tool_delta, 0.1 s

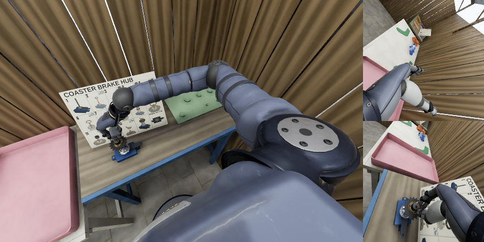R -277 498 279, 0 100 0, -100 0 -3, 8, tips 15 33 124, 24 56 125, 6 56 125, -10 43 56, -22 41 51. L -610 180 7, -60 -7 80, 75 -40 53, 96, tips 15 12 123, 21 -106 124, 4 -106 125, -13 -107 122, -28 -104 102. Base. Head -36 55. Camera 1518, 0 82 58, 100 0 0

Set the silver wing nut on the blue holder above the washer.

R506508501500500501492t501520493i498491497m499488494r500499500l501499500 L500501500500500500500 B500500500 E501500
